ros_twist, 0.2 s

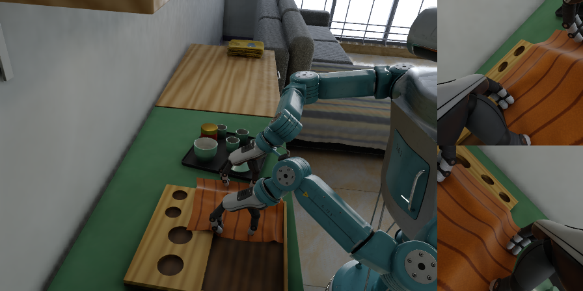R 631 -17 19, 0 -1 -100, 99 -14 0, 60, tips 15 10 125, 21 84 125, 4 84 125. L 656 177 27, 0 0 -100, -99 17 0, 60, tips 15 -9 124, 21 -84 125, 4 -85 125. Base. Camera 752 818 659, -5 -85 -52, -100 3 6

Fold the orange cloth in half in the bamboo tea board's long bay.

right_twist: {linear: {x: 0.000, y: -0.003, z: -0.012}, angular: {x: 0.00, y: 0.00, z: 0.00}}
right_gripper: {position: 0.060}
right_thumb: {thumb_x: 0.000, thumb_y: 0.000, thumb_z: 0.000}
right_index: {index_x: 0.000, index_y: 0.000, index_z: 0.000}
right_middle: {middle_x: 0.000, middle_y: 0.000, middle_z: 0.000}
left_twist: {linear: {x: 0.000, y: 0.000, z: 0.000}, angular: {x: 0.00, y: 0.00, z: 0.00}}
left_gripper: {position: 0.060}
left_thumb: {thumb_x: 0.000, thumb_y: 0.000, thumb_z: 0.000}
left_index: {index_x: 0.000, index_y: 0.000, index_z: 0.000}
left_middle: {middle_x: 0.000, middle_y: 0.000, middle_z: 0.000}
cmd_vel: {linear: {x: 0.000, y: 0.000}, angular: {z: 0.00}}
